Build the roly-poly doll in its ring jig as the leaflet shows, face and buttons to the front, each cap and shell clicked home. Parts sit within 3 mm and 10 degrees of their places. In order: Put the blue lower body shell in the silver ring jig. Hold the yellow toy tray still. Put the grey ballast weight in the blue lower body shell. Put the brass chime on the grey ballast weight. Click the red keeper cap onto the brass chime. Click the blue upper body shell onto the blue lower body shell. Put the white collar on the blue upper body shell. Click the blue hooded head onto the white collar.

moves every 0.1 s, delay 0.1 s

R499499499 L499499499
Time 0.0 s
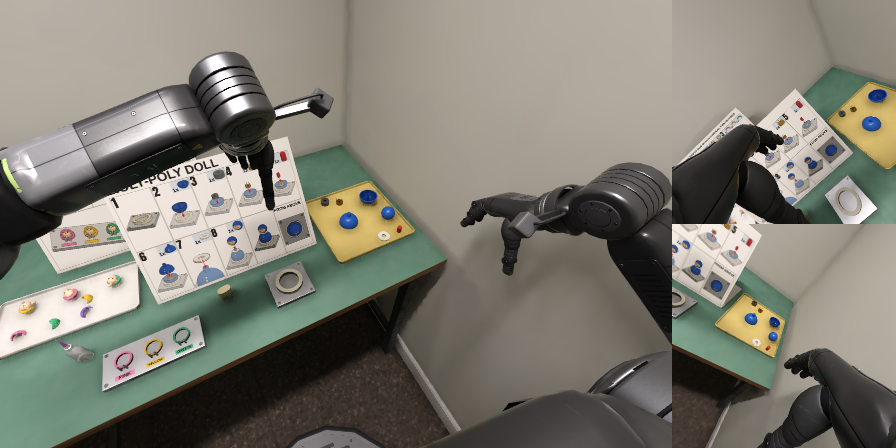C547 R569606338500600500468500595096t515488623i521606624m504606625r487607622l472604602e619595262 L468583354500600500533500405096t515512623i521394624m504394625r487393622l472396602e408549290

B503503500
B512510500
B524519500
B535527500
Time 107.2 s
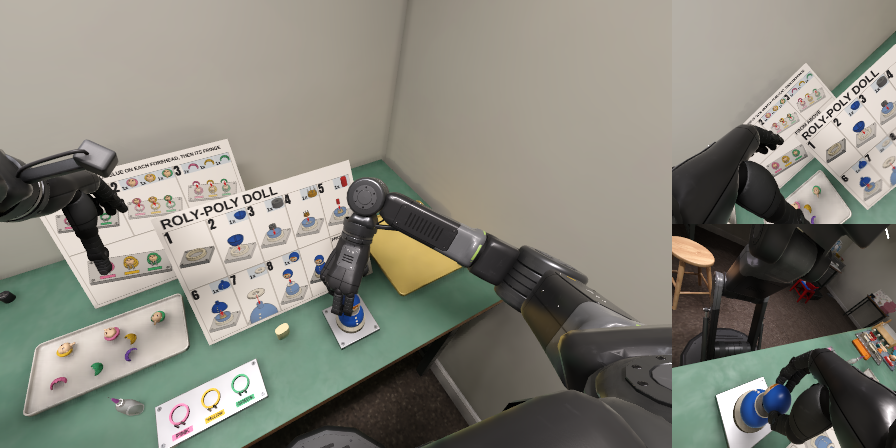C547 R507638327501600500458500409031t515524624i524570625m506569625r490543556l478542551e579599313 L418580320500600500533500405096t515512623i521394624m504394625r487393622l472396602e370550245

R501494498
hold
hold
hold
R501500499500499501500
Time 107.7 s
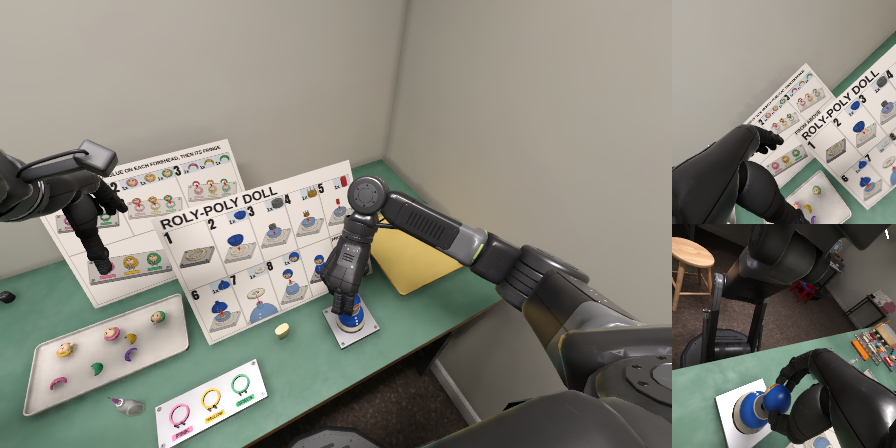C547 R508637327501600500458500409031t515524624i524570625m506569625r490543556l478542551e579599313 L418580320500600500533500405096t515512623i521394624m504394625r487393622l472396602e370550245

Rt504524493
R502501499
R501502499
R501504499
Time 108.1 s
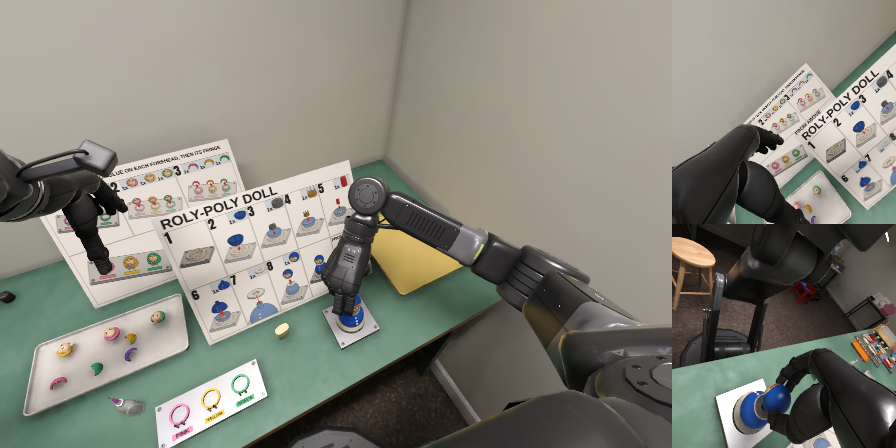C547 R508638327500600500459500409031t516524624i524570625m506569625r490543556l478542551e580599313 L418580320500600500533500405096t515512623i521394624m504394625r487393622l472396602e370550245

R500504499
R500504499
R501499499
hold
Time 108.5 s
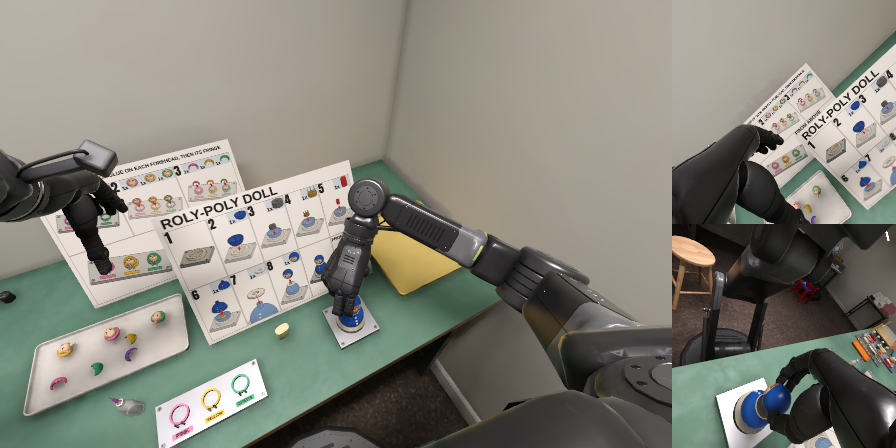C547 R508638327500600500459500409031t516524624i524570625m506569625r490543556l478542551e579599313 L418580320500600500533500405096t515512623i521394624m504394625r487393622l472396602e370550245

hold
hold
hold
Rt501524493
hold
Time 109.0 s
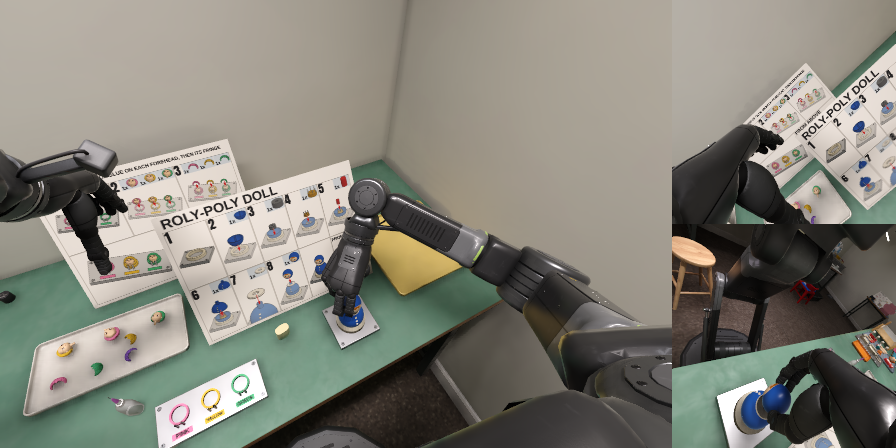C547 R508638327500600500459500409031t516524624i524570625m506569625r490543556l478542551e580599313 L418580320500600500533500405096t515512623i521394624m504394625r487393622l472396602e370550245

R500498500
R500495500
R500494500
hold
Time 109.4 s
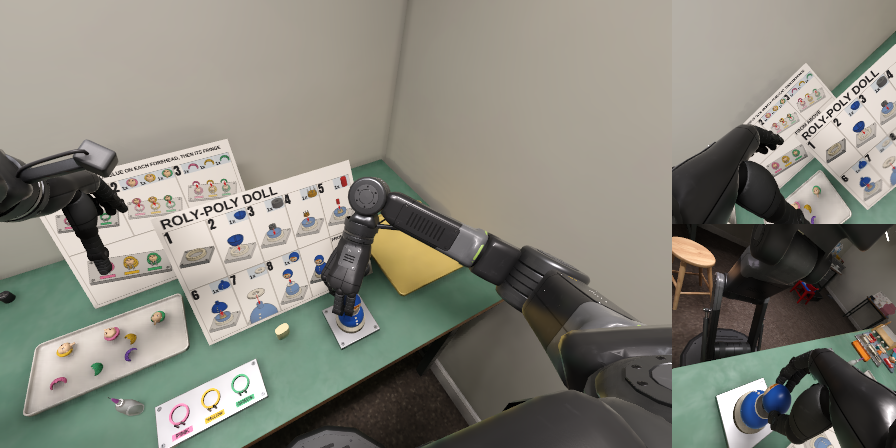C547 R508637327500600500459500409031t515524624i524570625m506569625r490543556l478542551e579599313 L418580320500600500533500405096t515512623i521394624m504394625r487393622l472396602e370550244

hold
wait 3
R500500500
R500500501
R500501501501499500500
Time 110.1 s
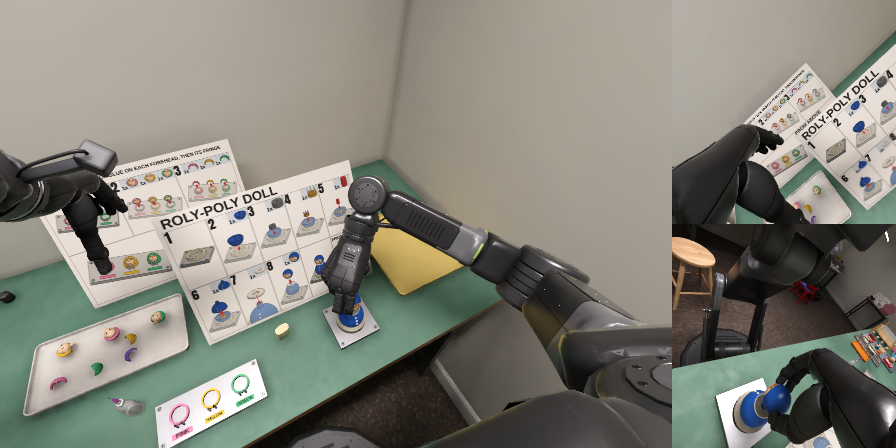C547 R508637327500600500459500409031t515524624i524570625m506569625r490543556l478542551e579599313 L418580320500600500533500405096t515512623i521394624m504394625r487393622l472396602e370550245

R500502500
R501504499
R501504498
R501504498
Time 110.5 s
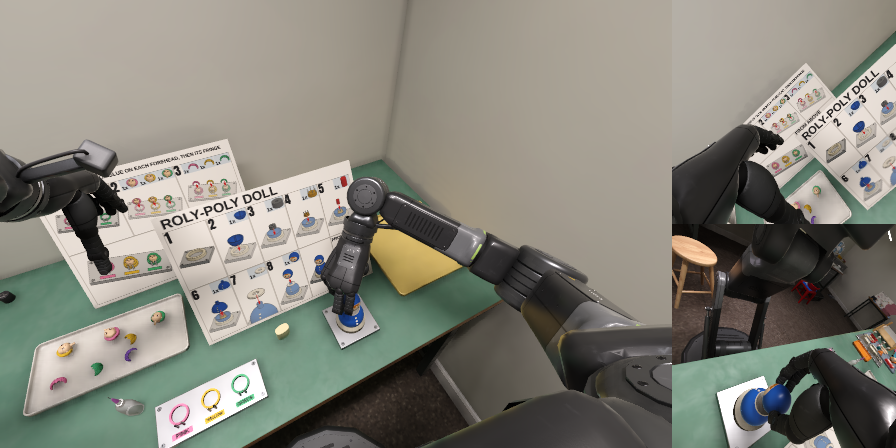C547 R508638328500600501459500409031t515524624i524570625m506569625r490543556l478542551e579599313 L418580320500600500533500405096t515512623i521394624m504394625r487393622l472396602e370550245

R501506499
R501499499
hold
Rt504524493
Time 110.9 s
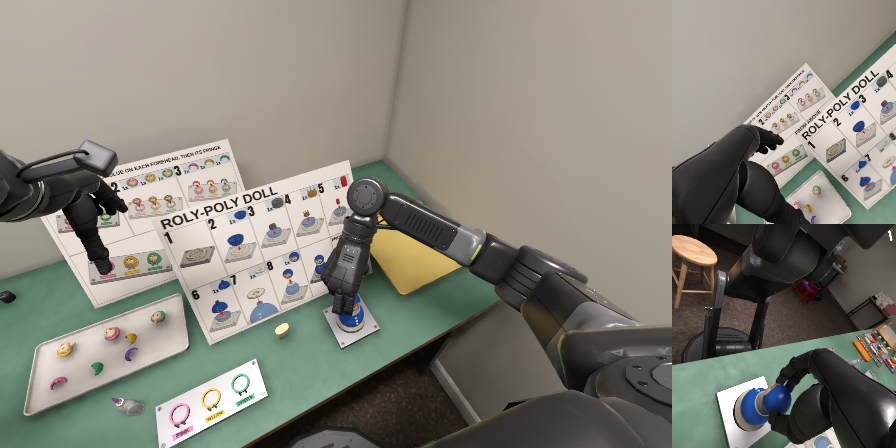C547 R508638328500600501460501409031t515524624i524570625m506569625r490543556l478542551e579599313 L418580320500600500533500405096t515512623i521394624m504394625r487393622l472396602e370550245

hold
hold
hold
R501497499
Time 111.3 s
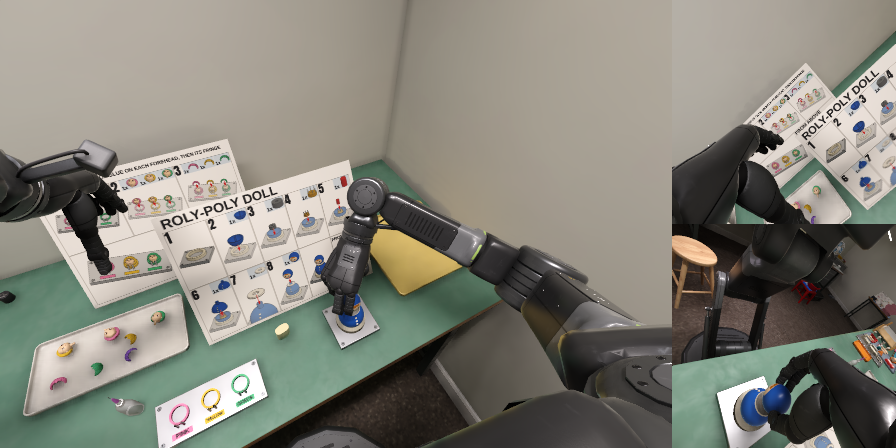C547 R508638328500600501460500409031t515524624i524570625m506569625r490543556l478542551e579599313 L418580320500600500533500405096t515512623i521394624m504394625r487393622l472396602e370550245

R501494499
hold
hold
hold
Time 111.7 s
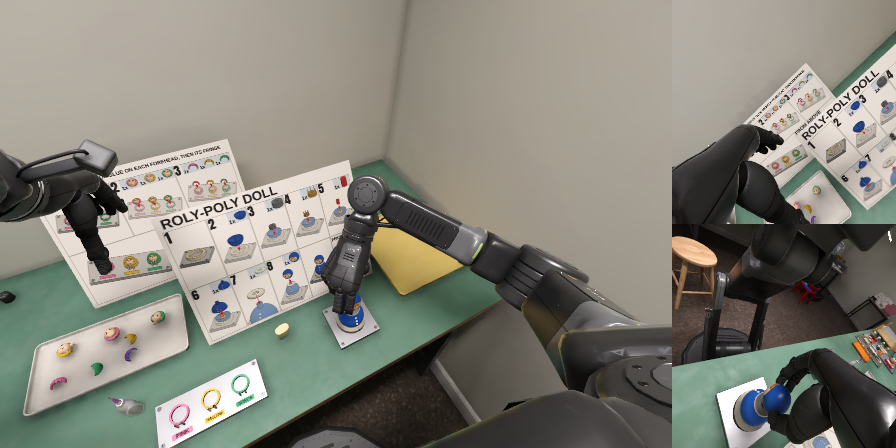C547 R508637327500600500460500409031t516524624i524570625m506569625r490543556l478542551e579598313 L418580320500600500533500405096t515512623i521394624m504394625r487393622l472396602e370550245

hold
R500499498
R500500497500499500500
R500502497
R501504498
R501504499
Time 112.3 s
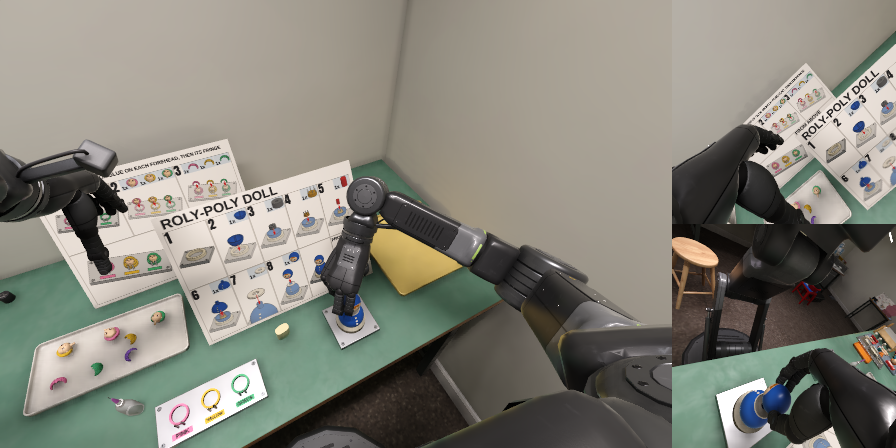C547 R508638327500600500460500408031t516524624i524570625m506569625r490543556l478542551e579599313 L418580320500600500533500405096t515512623i521394624m504394625r487393622l472396602e370550245

R501504499
R501505499
R501499499
hold
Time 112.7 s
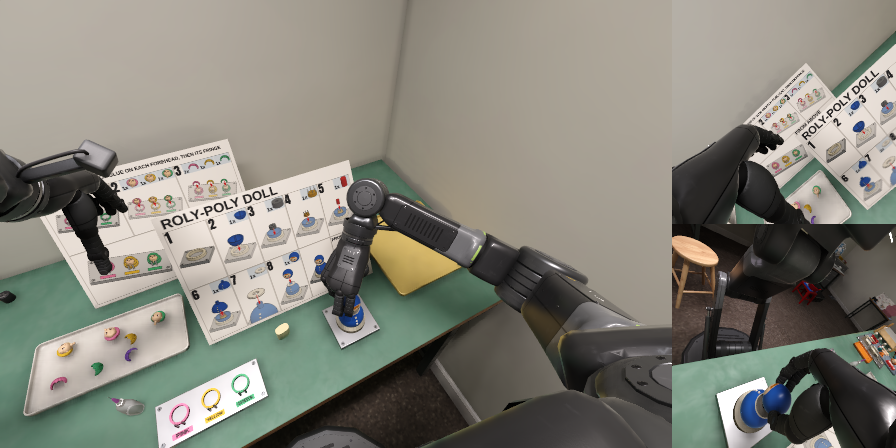C547 R508638327500600501460501408031t516524624i524570625m506569625r490543556l478542551e579599313 L418580320500600500533500405096t515512623i521394624m504394625r487393622l472396602e370550245

hold
hold
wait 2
R500497499
R500495500
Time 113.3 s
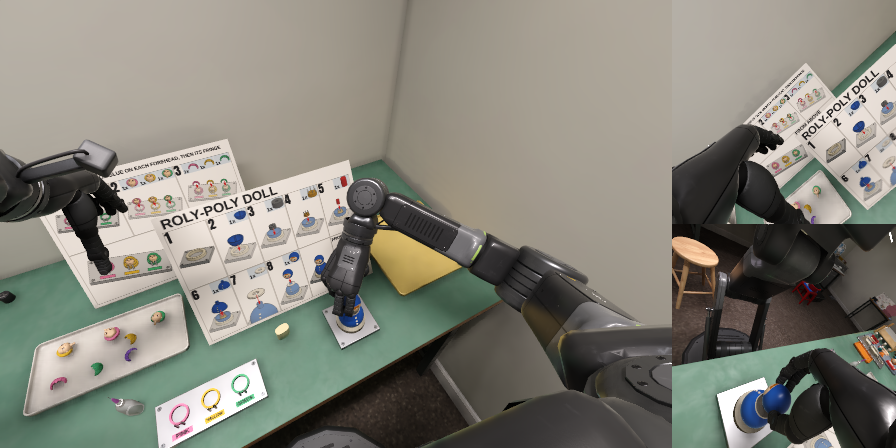C547 R508638327500600500460500408031t516524624i524570625m506569625r490543556l478542551e579599313 L418580320500600500533500405096t515512623i521394624m504394625r487393622l472396602e370550245

R500495500
hold
hold
hold
R501499499
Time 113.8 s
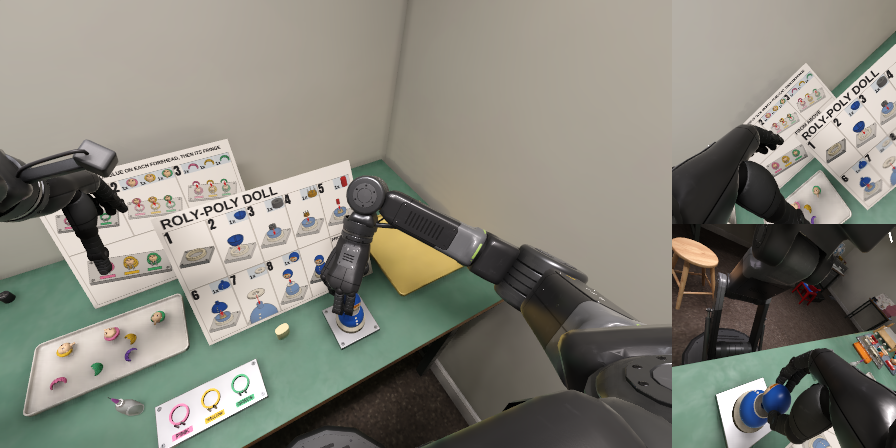C547 R508637327500600500460500408031t516524624i524570625m506569625r490543556l478542551e579599313 L418580320500600500533500405096t515512623i521394624m504394625r487393622l472396602e370550245

R502499499500501500500
R503500499500502500500
R502501499t502524492i498487497
R501503499
R501503499
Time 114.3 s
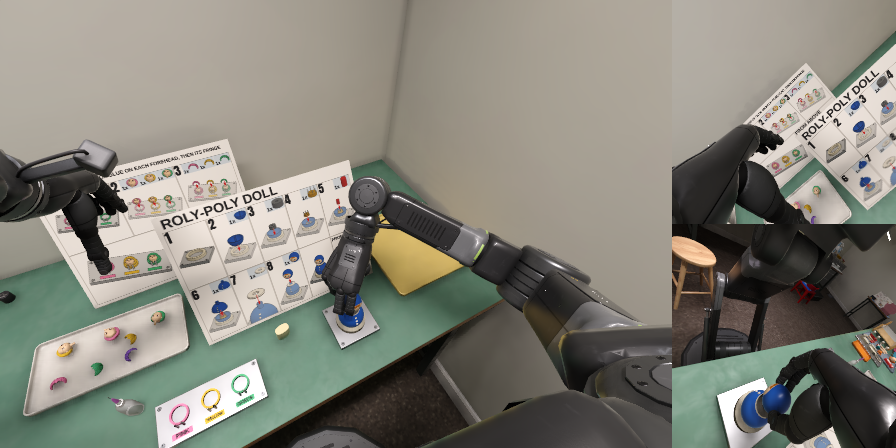C547 R508638327500600500459500409031t516524624i524570625m506569625r490543556l478542551e580599313 L418580320500600500533500405096t515512623i521394624m504394625r487393622l472396602e370550245

R501503499
R501503499
R500504499
R501499499
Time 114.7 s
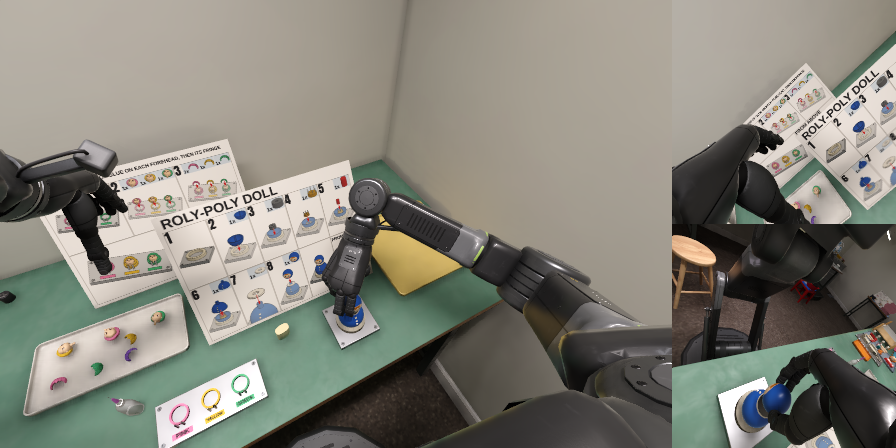C547 R508638327500600500459500409031t516524624i524571625m506570625r490543556l478542551e580599313 L418580320500600500533500405096t515512623i521394624m504394625r487393622l472396602e370550245

hold
hold
hold
hold
